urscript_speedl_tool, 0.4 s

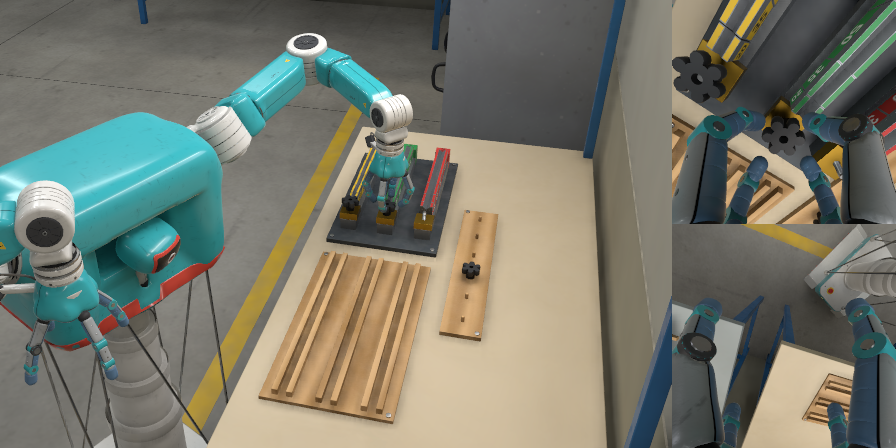R -354 726 769, 0 100 0, 64 1 77, 126, tips 0 -73 123, 72 0 123, 0 72 123, -72 0 123. L 112 919 1443, 0 100 1, 33 -1 94, 47, tips 0 30 123, 31 0 123, 0 -31 123, -31 0 123. Base. Camera 1871, 0 56 83, 100 0 0

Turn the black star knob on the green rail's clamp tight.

speedl(in_tool([0.000, 0.000, 0.000, 0.00, 0.00, 0.00]), a=5) # right
rq_move(0) # right
set_thumb([0.000, 0.000, 0.000]) # right
set_index([0.000, 0.000, 0.000]) # right
set_middle([0.000, 0.000, 0.000]) # right
set_ring([0.000, 0.000, 0.000]) # right
speedl(in_tool([0.000, 0.000, 0.009, -0.02, 0.01, -1.50]), a=5) # left
rq_move(158) # left
set_thumb([0.000, 0.000, 0.000]) # left
set_index([0.000, 0.000, 0.000]) # left
set_middle([0.000, 0.000, 0.000]) # left
set_ring([0.000, 0.000, 0.000]) # left
set_base([0.000, 0.000, 0.000])
